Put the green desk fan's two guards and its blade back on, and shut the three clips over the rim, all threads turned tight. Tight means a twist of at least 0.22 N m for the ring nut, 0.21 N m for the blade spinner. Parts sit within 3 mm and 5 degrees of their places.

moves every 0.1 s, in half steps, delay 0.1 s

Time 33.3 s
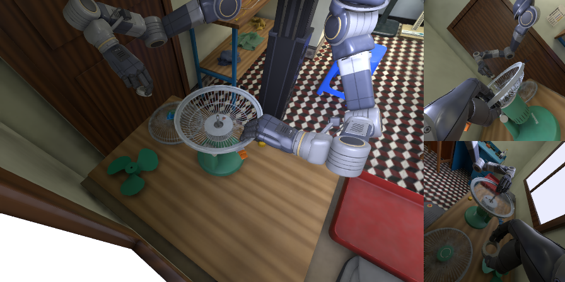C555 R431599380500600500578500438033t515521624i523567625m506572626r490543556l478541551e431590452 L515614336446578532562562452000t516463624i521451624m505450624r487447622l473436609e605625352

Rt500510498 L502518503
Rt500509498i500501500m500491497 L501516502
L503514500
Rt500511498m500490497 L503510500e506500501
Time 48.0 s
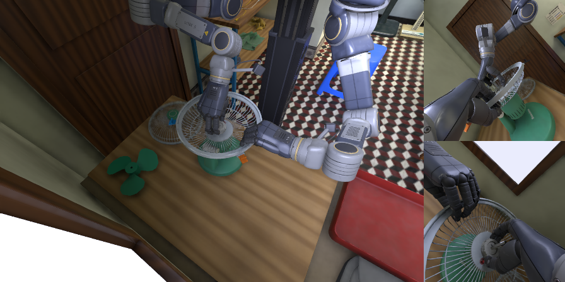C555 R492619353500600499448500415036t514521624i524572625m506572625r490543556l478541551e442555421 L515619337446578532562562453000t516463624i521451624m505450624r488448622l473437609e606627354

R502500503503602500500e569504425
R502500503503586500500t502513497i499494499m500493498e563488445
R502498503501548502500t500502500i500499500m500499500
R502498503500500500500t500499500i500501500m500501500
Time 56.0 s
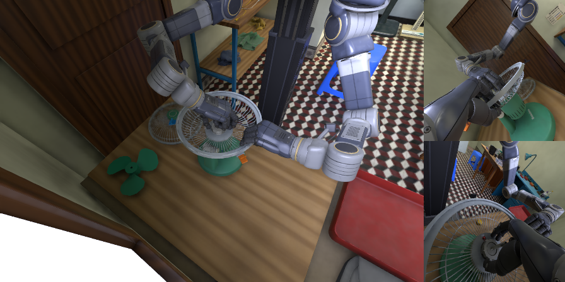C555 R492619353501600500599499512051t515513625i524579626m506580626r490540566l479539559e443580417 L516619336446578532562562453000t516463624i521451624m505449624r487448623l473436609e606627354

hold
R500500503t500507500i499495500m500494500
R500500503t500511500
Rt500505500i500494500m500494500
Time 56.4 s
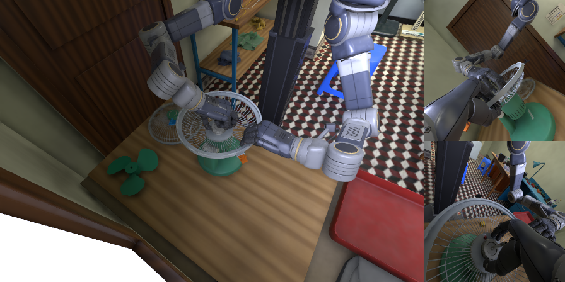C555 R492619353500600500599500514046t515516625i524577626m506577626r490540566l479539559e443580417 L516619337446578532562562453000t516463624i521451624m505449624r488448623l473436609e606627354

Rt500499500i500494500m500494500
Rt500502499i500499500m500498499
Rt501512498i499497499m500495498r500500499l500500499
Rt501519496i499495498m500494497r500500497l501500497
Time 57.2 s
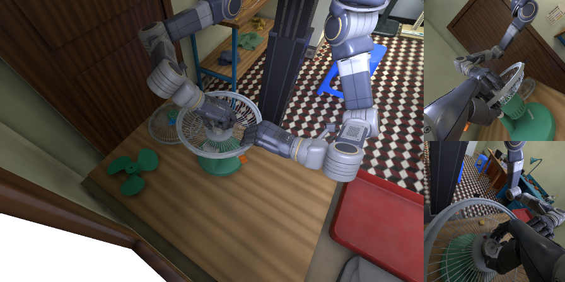C555 R492619353500600500600500495037t515520624i524572625m507572625r490540562l479539556e440580421 L515619336446578532562562453000t516463624i521451624m505449624r487448623l473436609e606627354

R501498502500598500500t501516497r500500497l500500498e460494573
R501498502500598500500t502518496i499493499m499491498r500500497l501501498
R501498502499590498500l500501498e476464551
R501498502499584498500t502519495i499492498m499491497r500501498l500501498
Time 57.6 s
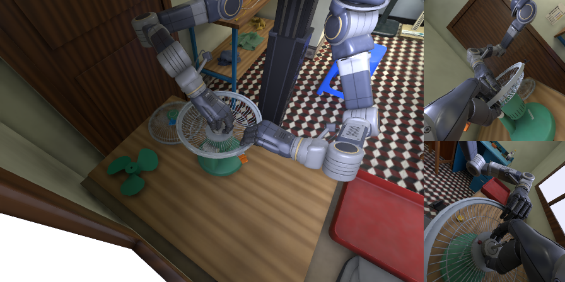C555 R492619353500600500572500431037t515521624i524572625m506573625r490540559l479540553e433576435 L516619337446578532562562453000t516463624i521451624m505449624r488448623l473436609e606627354

R501498502500582500500t502520495m500490497r500501498l500501498
R501498502500580500500e502454499 Lr500503499l499503499
R501498502500578497500r499501499l500501499
R501498502500580497500t502520495i498491498
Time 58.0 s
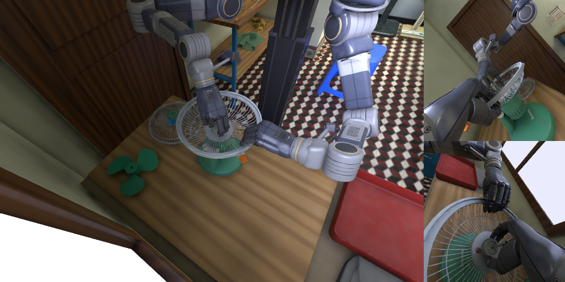C555 R492620353500600500520500402036t515521624i524572625m507573625r490541557l479541551e432566436 L516619337446578532562562453000t516463624i521451624m505449624r487448623l472436609e606627354

R501498502500584500500r499501499
R501500502501592502500r500502499 L501498502500498500500
R501500502500598500500e549482416
R501498502500600500500e558484414
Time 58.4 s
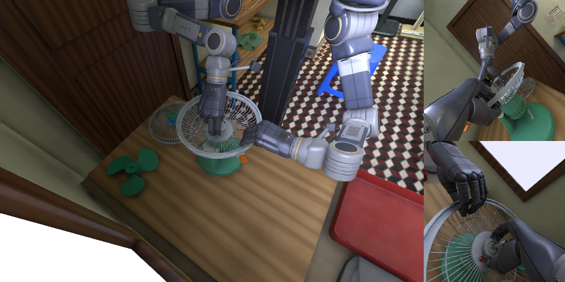C555 R492620353500600500454500411036t515521624i523572625m507573625r490543556l478542551e440561422 L516619337446578531563562453000t516463624i521451624m505450624r487448623l472436609e606627354

R500498503500600500500
R500500503502602499500e571490424
R500500503502596499500t502516497i499492499m499491498e576458438
R501498504500562500500t500506499i500497499m500497499e549464465
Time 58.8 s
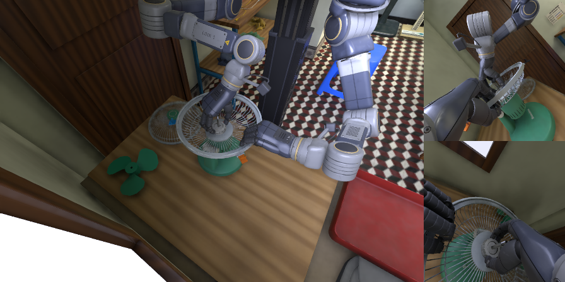C555 R492620353500600500406500466037t515521624i523572625m507573625r490543556l478542551e455556406 L515619337446578531562562453000t516463624i521451624m505450624r487448623l472436609e606627354

R501498504500520500500t500499500i500501500m500501500
R500498503500468500500t500498500i500502500m500502500e482490519
R500498503500424500500t500497500i500503500m500503500
R500498503500404500500t499496500i500504500m500504500e436486568
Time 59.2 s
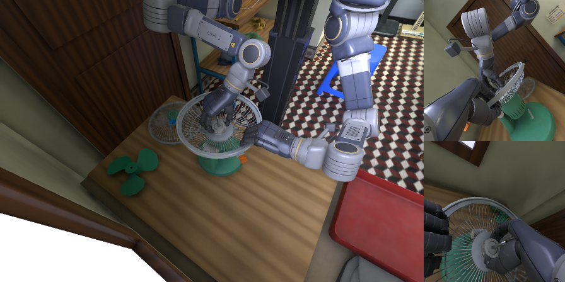C555 R492620353500600500413500450042t516519624i524575625m506575626r490543556l478542551e452553410 L516619337446578531562562453000t515463624i521451624m505449624r487448623l472436609e606627354

R500498503499398498500t499495500i500505500m500505500r500500503l500500502
R500498503499398498500i500503500r500497506l500499503e435506587 Lt498470485m499500500r501504499
R500498503499402498500r500499504
R501498502499410498500r500498505l501498505e455514574
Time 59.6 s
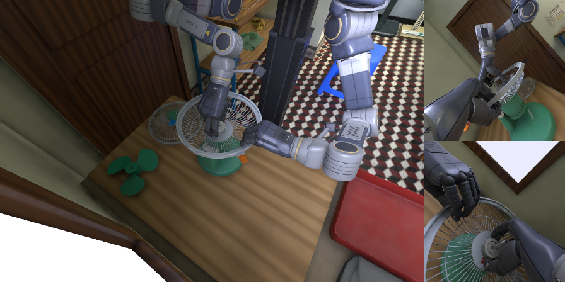C555 R492620353500600501472501404051t515514624i524579625m506580626r490541561l478541554e439554427 L516619337446578531563562453000t515463624i521451624m504449624r487448623l472436609e606627354

R501498502497418500500r500499505l500499503e469508561
R500498500497422500500l500500503
R500498500499426498500l500500502
R500498500500428500500r500500501
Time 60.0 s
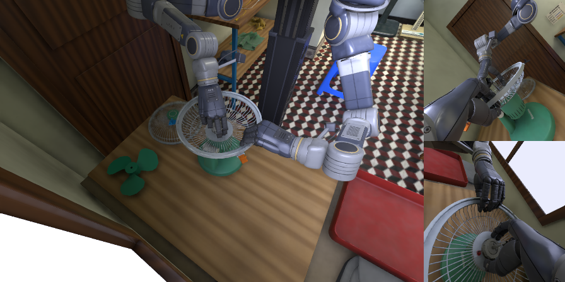C555 R492619353500600500531500405051t515514624i524579625m506580626r490540565l478540558e433559437 L516619337446578531563562453000t515463624i521451624m504449624r487448623l472436609e606627354

R500498500500426500500e492580496
R501498502500420500500l501500501e501612482
R500500503500416500500
R500502503498408501500l500499501
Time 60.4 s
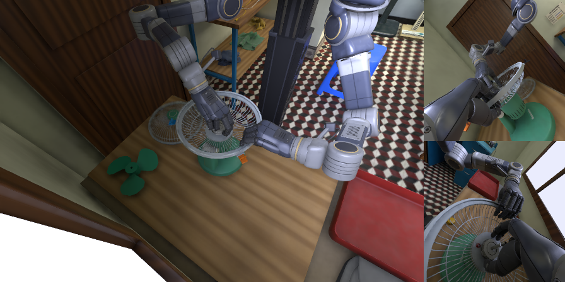C555 R492619353500600501573500432051t515514624i524579625m506580626r490540566l479540559e432573436 L515619337446578531563562453000t515463624i521451624m504449624r487448623l472436609e606627354

R501500502498402501500
R502500503500400500500
R501498502500408500500e546490425 Lr500505498
R501498502498446501500
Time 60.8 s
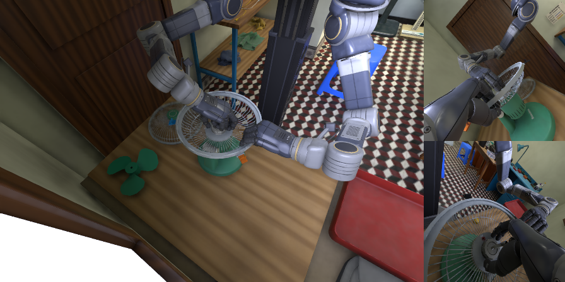C555 R492619353501600500600499506051t515514624i524579625m506580626r490540566l478539560e442580419 L515619337446578531563562453000t515463624i521451624m504449624r487449623l472436609e606627354

R501498502498482501500
hold
Rt500505500i500495500m500495500
Rt500510500m500489500
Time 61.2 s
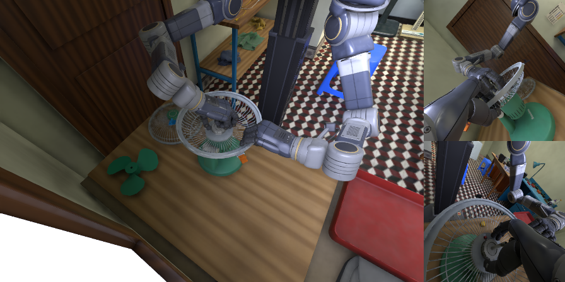C555 R492619353501600500599499514050t515514624i524578625m506579626r490540566l478539560e443580417 L515619337446578531563562453000t515463624i521451624m504449624r486449623l472436609e606627354

Rt500505500i500495500m500495500
Rt500499500i500496500m500494500
Ri500496500m500499499
Rt500501500i500501500
Rt501510498i500497499m500495498r500500499l501500499
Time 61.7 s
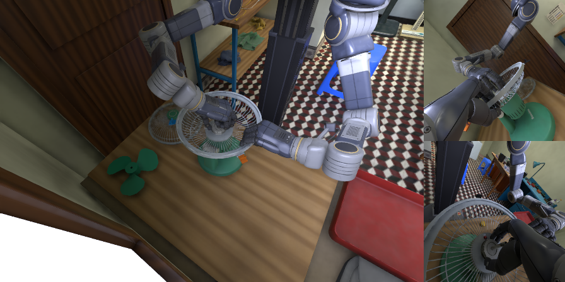C555 R492619353500600500599500514041t515517624i524573625m506573625r490540566l478539560e443580417 L516619337446578531562562453000t515463624i521451624m504449624r486449623l472436609e606627354

Rt502519497i499494499m500491498r500500497l501500497
R500498503500510500500t502522495i499491498m499489497
R500498503500546500500r500500497
R500500503500582500500t501521495i499490498m499487496r500500497l501501497e458504567
R500498503500598500500
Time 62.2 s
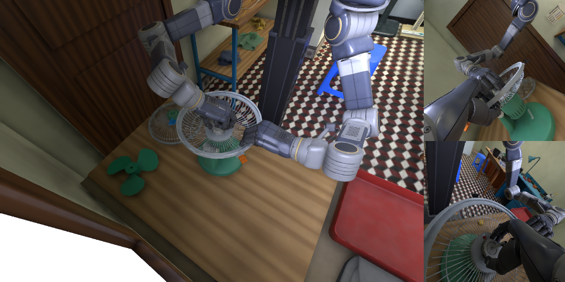C555 R492619353500600500600500490036t515520624i524571625m506572625r490540562l479539557e438581425 L515619337446578531562562453000t515463624i521451624m504449624r486449623l472436609e606627354

R500498503500598500500r500500497
R501500502500592500500r500500497l500500498e474472555
R500498503500586500500
R500498503500582500500t503521495r500501498l500500498e490444523
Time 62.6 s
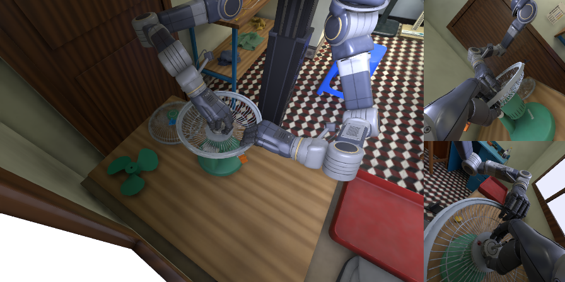C555 R492619353500600500574500433036t514520624i524571625m506572625r490540560l479540554e433577435 L515619337446578531563562453000t515463624i521451624m504449624r486449623l472436609e606627354

R500500503500580500500e500452503
R501498504501578502500
R501498504501580502500r499501499l500501499
R502500503501582502500
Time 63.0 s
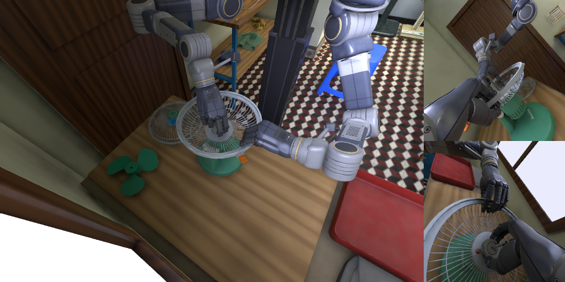C555 R492619353501600500516500401036t514521624i524571625m506572625r491541558l479540552e433565435 L515619337446578531562562453000t515463624i521451624m504449624r486449623l472436609e606627354

R501500504501590502500
R501500504501596502500r500501499l500501499
R502500503501600502500e558484411 Li499515493m500500501r502506497
R502498503501602502500
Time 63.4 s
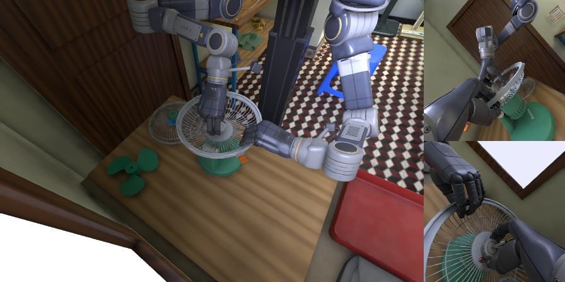C555 R492620353501600500449500414036t514521624i524572625m506572625r490542557l478541551e442561419 L515619337446578531562562453000t515463624i521451624m504449624r486449623l472436609e606627354

R501498504501602502500e569498418 Li499516492
R501500504503600500500t502518496m500488496r500501499e575468431 Li500517491m501501499
R502500503504570502500t501508499i499496500m500495499r500501500e562452456
R502498503501532502500t499500500i500501500m500501500r500499500e534466482
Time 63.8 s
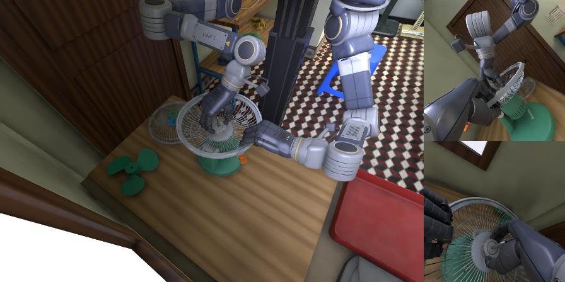C555 R492620353501600499405500470036t515521624i524571625m506572625r490543556l478542551e456555405 L515619337446578531562562453000t514463624i520451624m504449625r487449623l472436609e606627354

Rt500498500i500502500m500502500r500499500 Lt500470486i499515492
Rt500497500i500503500m500503500
Rt500496500i500503500m500503500
Rt500495500i500506500m500506500r500500503l500500502
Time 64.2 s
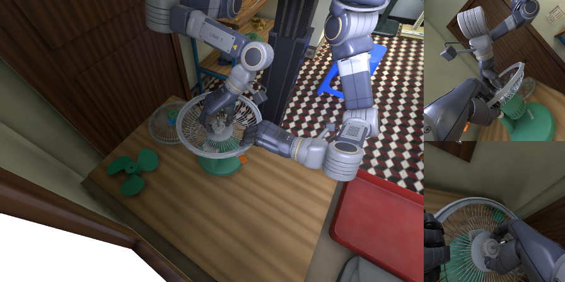C555 R492620353500600500403500477042t515518624i524575625m506575626r490542556l478542551e457554405 L515619337446578531563562453000t514463624i520451624m505449624r487449623l472436609e606627354

Rm500504500r500499503l500499503
Rr500499507l501498506
R500498503500498500500i499501500m501501500l500499504
R500498503500470500500r500500503l500500502
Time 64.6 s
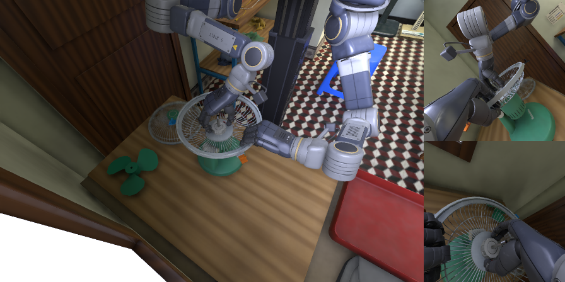C555 R492620353500600500403500477051t514514624i524580625m506580626r490541561l478540555e457554405 L515619337446578531562562453000t514463624i520451624m505449624r487449623l472436609e606627354

R501498502500430500500r500500502l500500502e457486542
R500498503500406500500r500500502
R500498503500400500500e435492577
R500500503500400500500r500500502l500500502
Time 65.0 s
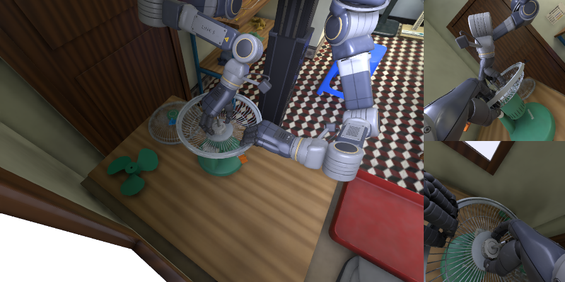C555 R492619353500600500422500437051t515514624i523580625m507580626r490540564l478540557e450552413 L515619337446578531562562453000t514463624i520451624m505449624r487449623l472436609e606627354

R500498503499400498500e441516585
R500498503499408498500e450514580
R501498502499416498500l501499501e467508562
R501498502499422498500
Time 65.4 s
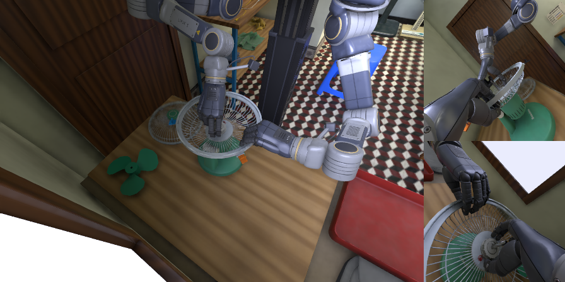C555 R492620353500600501485501401052t515514624i523580625m507580626r490540566l478540559e437553430 L515619337446578531562562453000t514463624i520451624m505449624r487449623l472436609e606627354

R500498500499426498500 Lt501470486
R500500500499428498500
R500498500497426500500
R501498502498422501500e498604487
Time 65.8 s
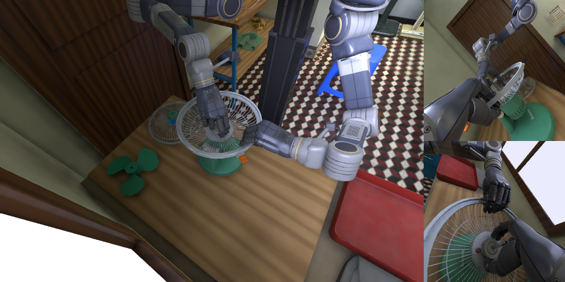C555 R492619353500600500547500412052t515514624i523580625m507580626r490540566l479539560e432565438 L515619337446578531563562453000t514463624i520451624m505449624r487449623l472436609e606627354

R501500502500418500500e512606466
R501502502501410502500
R501500502500402503500
R502500503498400501500e542510423
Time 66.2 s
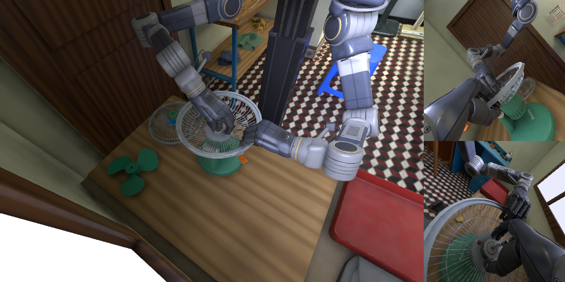C555 R492619353500600500587500450052t515514624i523580625m507580626r490540566l479539560e435579431 L515618337446578531563562453000t514463624i520451624m505449624r487449623l472437609e606627354

R501498502500404500500
R501498502500438500500
R501498502500476500500 Lt502470485
Re502490496
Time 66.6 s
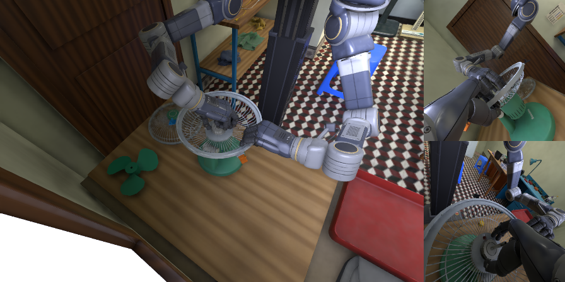C555 R492619353501600500599499513052t515514624i523580625m507580626r490540566l479539560e443580417 L515619337446578532562562453000t514463624i520451624m505449624r487449623l472436609e606627354

Rt500503500i500497500m500496500
R500500503t500510500i500489500m500489500
Rt501506500i500498500m500497499l500500499
Rt500501500i500499500m500498500
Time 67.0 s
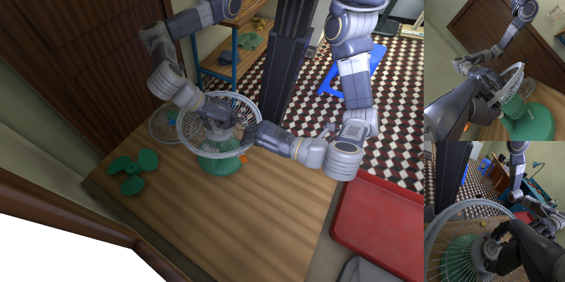C555 R492619353501600500599499514045t515517624i523576625m507576626r490540566l479539560e443579417 L515619337446578531562562453000t515463624i520451624m505449624r487449623l472437609e606627354

Rt501502500i500498500m500497500
Rt501511498i500492499m499492499r500500498l500501499
Rt502519496i499489498m499489497r500500497l501500497
Rt502522495i499490498m499489496l501500497
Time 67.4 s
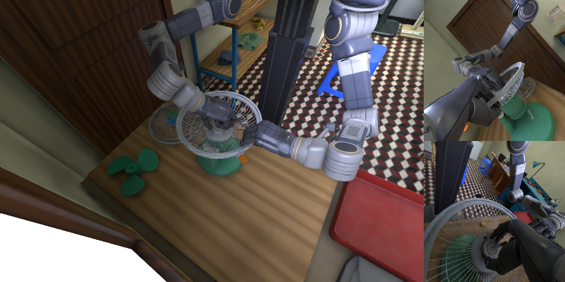C555 R492619353500600500599500514037t515520624i524572625m506572625r490540564l479539558e443579417 L515619337446578531562562453000t515463624i520451624m505449624r487449623l472437609e606627354

R501500502500504500500t502522495i499489498m500489496r500500497l501500497
R501500502498538501500r500500497l500500498
R501500502498578501500l500500498e460508563
R500500503500596500500m500490497r500500497l500500498
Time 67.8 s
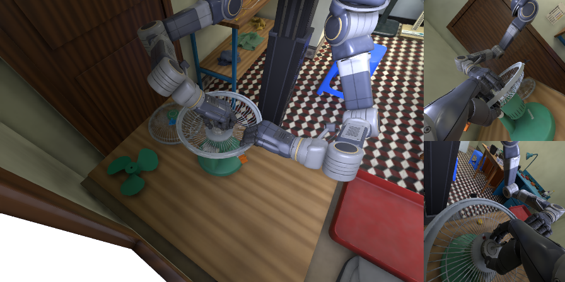C555 R492619353499600500600501494036t515520624i524571625m506571625r491540561l479539555e441580420 L515619337446578531562562453000t515463624i520451624m505449624r487449623l472437609e606627354

R500500503500600500500e463488570
R500500503499594498500r500501497l500501498
R500500503499586498500e481458542
R500500503500582500500
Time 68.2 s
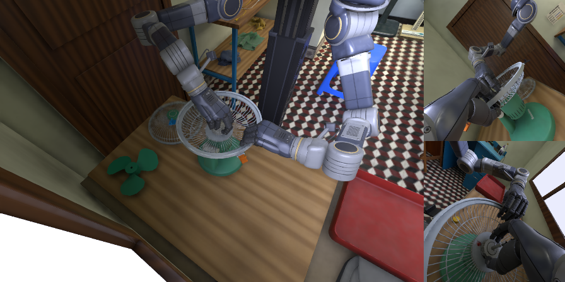C555 R492619353500600500565500424036t514520624i524571625m506572625r491541558l479540552e432575436 L515619337446578531562562453000t515463624i520451624m505449624r487449623l472437609e606627354

R500500503500580500500m500489497r499501498l500501499
R500500503500578500500e504462492
R500500503501580502500
R501500502501582502500
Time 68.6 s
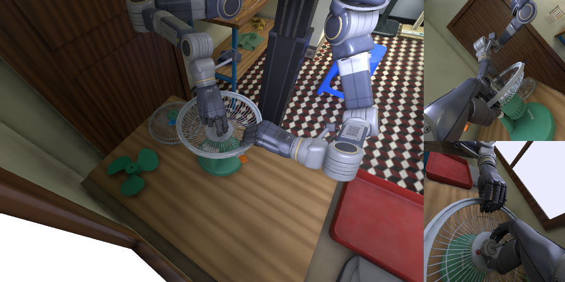C555 R492619353501600500519500402036t514521624i524572625m507572626r490542556l478541551e432567437 L515619337446578531562562453000t515463624i520451624m505449624r487449623l472437609e606627354

R501500502501588502500t504520495r500502499l500501499 Lt502470485i499514493m499501499l500503500
R501500504501596502500e542474423
R501500504501600502500
R501500502501600502500e565494411 Li499513494m500500501
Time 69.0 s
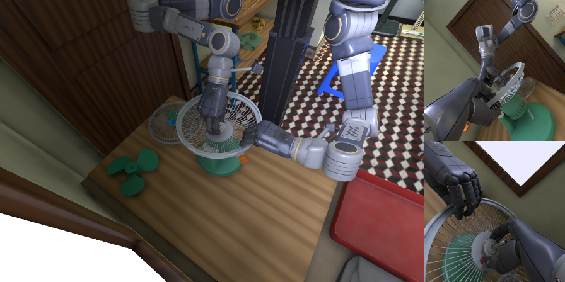C555 R492619353501600500444500417036t515521624i524572626m507572626r490543555l478542551e441561420 L515619337446578531562562453000t515463624i521451624m504449624r487449623l472437609e606627354

R502500503501600502500e570496417
R502500503502602503500e579470425 Lt502470486i499515493
R502500503504580502500t501510498i499494499m500494498e569454448 Li502519490m500501499
R502498503501540502500t499500500i500499500m500500501 Li501518491m500502499
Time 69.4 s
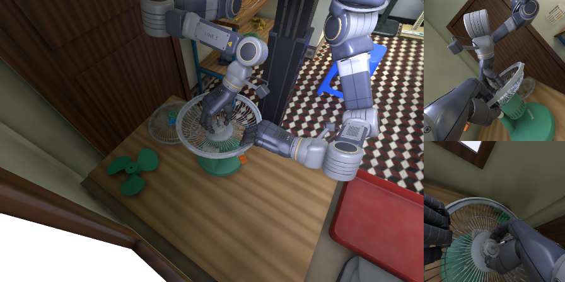C555 R492620353500600500404500472036t515521624i525572626m507572626r490543555l478542551e456555406 L515619337446578531562562453000t515463624i521451624m504449625r487449623l472437609e606627354

Rt500498500i500502500m500501500e511488494 Li499514493
Rt501497500i500503500m500502500
Rt501497500i500503500m500503499
Rt500494500i499506500m500507500r500499502l500499501 Li500516492m501500500l499503499
